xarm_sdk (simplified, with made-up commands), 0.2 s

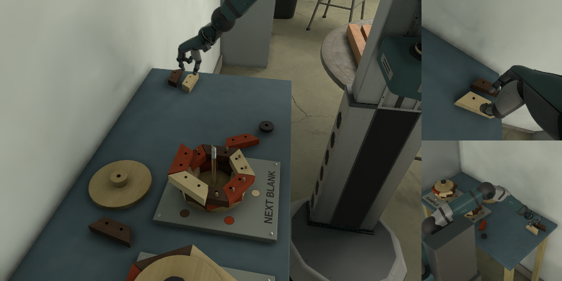R -142 -679 63, -1 -7 -100, -32 -94 7, 19, tips 15 23 124, 15 71 125, 6 44 74. Base. Camera 848 -402 631, -73 -15 -66, -19 98 -1
arm.set_servo_cartesian([-142.2, -678.5, 62.6, 176.0, -0.7, -18.7])
arm.set_gripper_position(171)
arm.move_thumb(15.0, 23.2, 124.3)
arm.move_index(15.3, 71.2, 125.2)
arm.move_middle(6.4, 43.9, 74.5)
base.move(0.0, 0.0, 0.0)

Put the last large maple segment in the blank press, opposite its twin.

arm.set_servo_cartesian([-141.1, -678.1, 54.7, 172.0, 5.2, -12.4])
arm.set_gripper_position(275)
arm.move_thumb(14.9, 15.1, 124.1)
arm.move_index(15.0, 78.8, 124.8)
arm.move_middle(6.3, 43.8, 73.8)
base.move(0.1, 0.0, 0.0)
